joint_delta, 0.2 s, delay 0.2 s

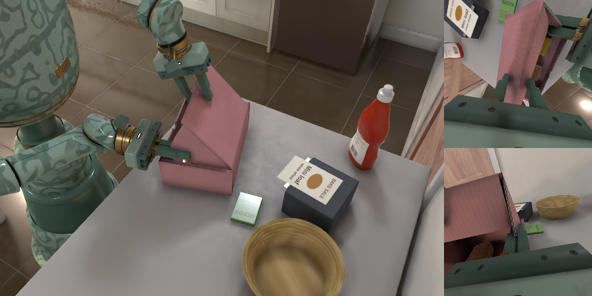R joints 12 23 -60 96 -52 -68 117, 464 -112 116, 100 -1 -6, -1 -100 -1, 2. L joints 68 12 -81 94 84 -111 24, 468 3 186, 33 0 -94, -94 0 -33, 37. Torso joints 490. Base. Camera 662 -670 781, -14 66 -74, 98 21 0

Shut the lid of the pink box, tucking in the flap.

R499500502506513500485511 L493500499490496509490499 B500500500
